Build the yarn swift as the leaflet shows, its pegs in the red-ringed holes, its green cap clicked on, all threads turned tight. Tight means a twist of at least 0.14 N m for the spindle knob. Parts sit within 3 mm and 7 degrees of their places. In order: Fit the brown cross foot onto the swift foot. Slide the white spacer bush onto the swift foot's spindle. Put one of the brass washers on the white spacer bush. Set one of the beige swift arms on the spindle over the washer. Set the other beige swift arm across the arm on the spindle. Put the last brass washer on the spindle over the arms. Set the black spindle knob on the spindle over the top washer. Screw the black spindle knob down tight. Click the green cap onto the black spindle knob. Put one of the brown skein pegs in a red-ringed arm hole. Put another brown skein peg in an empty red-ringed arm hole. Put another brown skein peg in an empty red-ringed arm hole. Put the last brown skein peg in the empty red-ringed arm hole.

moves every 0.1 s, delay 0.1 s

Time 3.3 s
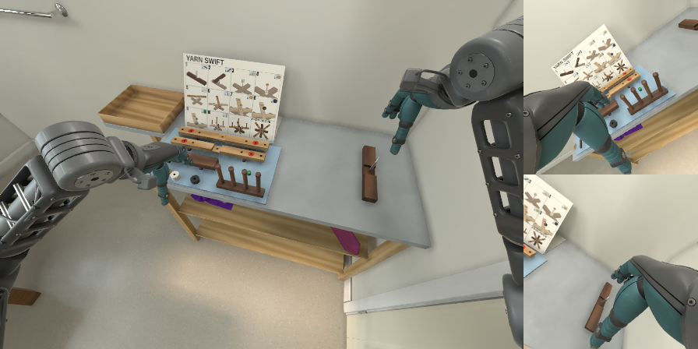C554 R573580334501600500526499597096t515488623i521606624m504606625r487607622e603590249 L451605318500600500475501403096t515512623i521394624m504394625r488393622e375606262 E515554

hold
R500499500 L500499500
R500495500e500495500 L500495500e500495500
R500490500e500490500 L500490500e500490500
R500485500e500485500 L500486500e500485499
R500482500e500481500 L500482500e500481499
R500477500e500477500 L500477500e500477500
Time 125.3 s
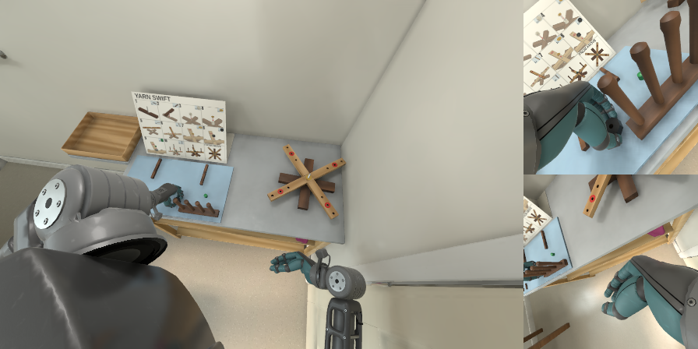C562 R513682260407534488523580555010t515534625i521559625m504559625r488560622e535650161 L408717329500600500460500408029t515476625i524433626m506432626r490460566e382613238 E561562

L500499500t503466487i498513495m499514494
L500493500t502472490m499513495r500500497
L500486500t502472490i499514496m499514495r500500497
L500484500e501494492
L500485500r500500497e503497492
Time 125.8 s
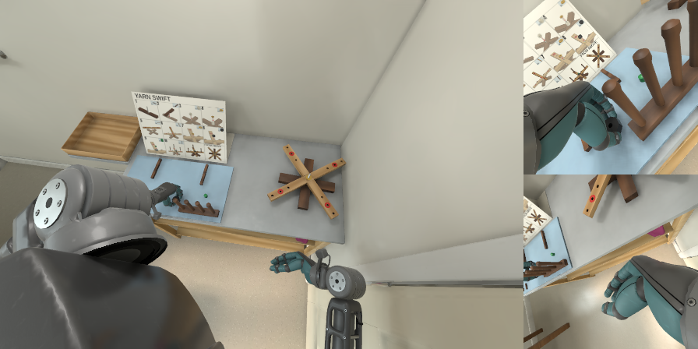C562 R513682260407534488523580555010t515534625i521559625m504559625r488560622e535650161 L408714329500600500460500408024t516473624i524434625m505433625r490460562e382612237 E561562

L500491500e502498495
Lm501515494r500499497e501500498
hold
hold
L506493509i497513496m499515494r500499498e497500506
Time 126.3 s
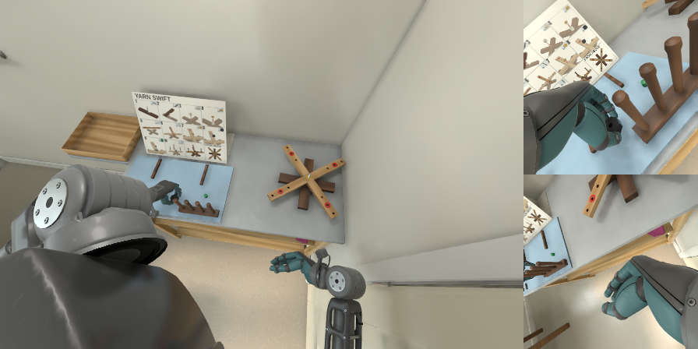C562 R513682260407534488523580555010t515534625i521559625m504559625r488560622e535650161 L408710329500600500460500408024t516473624i525435625m507433625r490459558e383611235 E561562

L513485518e495501511
L522478528e501511511
L530476532e508521511
L538478531501499499500
L544482528e514529515
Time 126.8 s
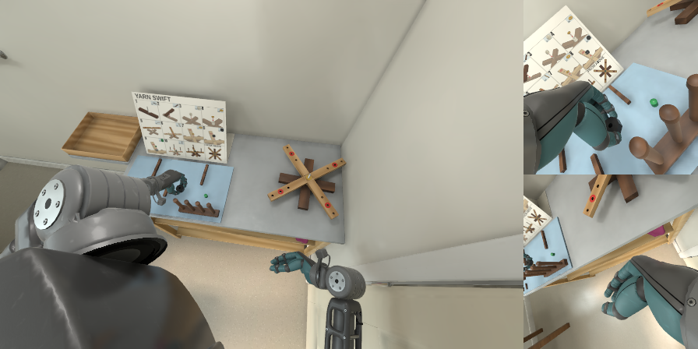C562 R513682260407534488523580555010t515534625i521559625m504559625r488560622e535650161 L417702339500600500460500408024t516473624i524435625m506433625r490458556e384615239 E561562

L549488522e517530516
L552493517501499500500e524533514
L554497512e528532512
L555499509e520525519
L554499509e509516529
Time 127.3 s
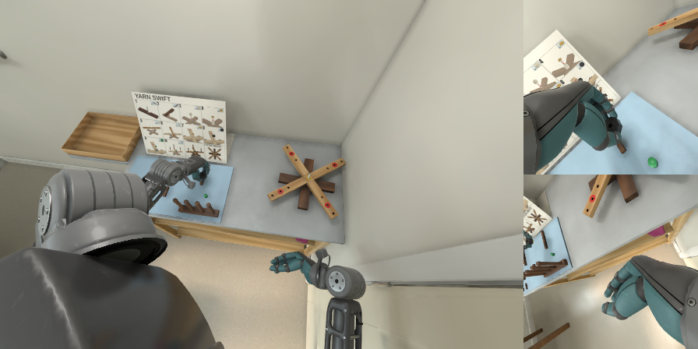C562 R513682260407534488523580555010t515534625i521559625m504559625r488560622e535650161 L445697350501600501462502407024t516473624i524435625m506433625r490458556e396634249 E561562

L554499509501499500500t502470489i498514496m500516494r500499500e503512536
L554500508t502467486i498516494m500518492e503511541
L554501507t503463484i497518493m500519491e508512543
L553500508501499500500t503462483i497519493m499520491e521517535
L554499509e534522526
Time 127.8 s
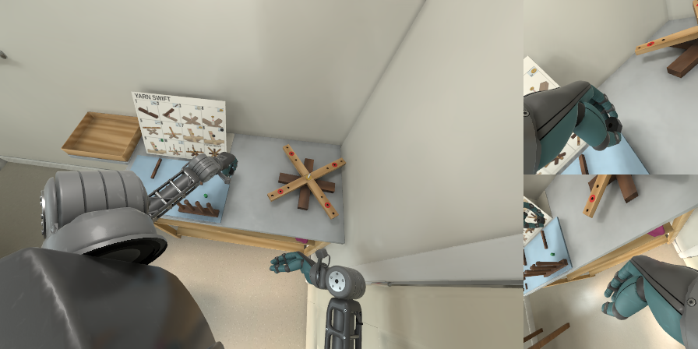C562 R513682260407534488523580555010t515534625i521559625m504559625r488560622e535650161 L474696355500600502463502407023t515472624i524435625m506433625r490457556e402642269 E561562

L555500509500499499500t503464484i497517494m500519492e541522521
L555500509501499499500t502472490i497513496m501515494e544520519
L554499509t501473490i497512496e545517518
L554499508e544513520
L554499509500499500500e542508524
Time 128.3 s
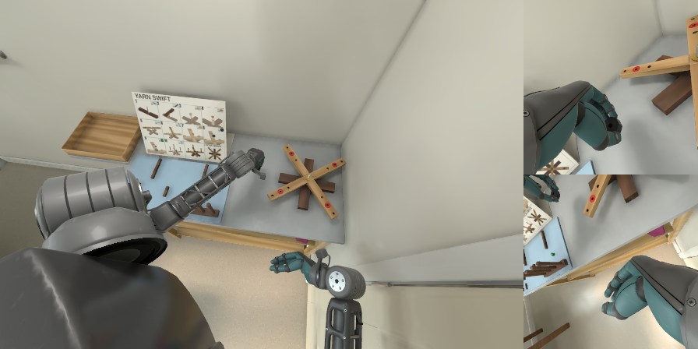C562 R513682260407534488523580555010t515534625i521559625m504559625r488560622e535650161 L503696360501600504465504406024t515473624i523435625m506433625r490457556e425651280 E561562

L554500509501499500500e540503528
L554499508501499500500t502470489i498514496e541501524
L554497504501499499500t503467486i498516494m499518492e545501516
L554494497t503468487m499517493e542498516
L552491490501499500500t502473490i498513496m500515494e537495517
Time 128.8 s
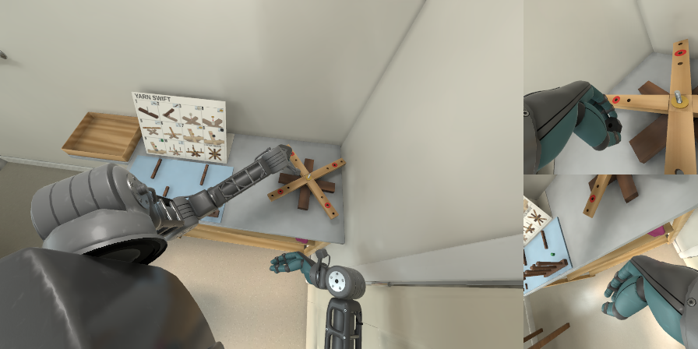C562 R513682260407534488523580555010t515534625i521559625m504559625r488560622e535650161 L529696363501600504467505406024t515472624i524435625m506433625r490457556e443652289 E561562

L547487484501499500500t502471489i498513496m500516494e530493516
L541486478t503467486i498515494m500518492e525494510
L529493480t503463484i497518493m500520491e518496504
L518500486t503464485i497517494m500519492e511497503
L508503493t502472490i498513496m500515494e504498504
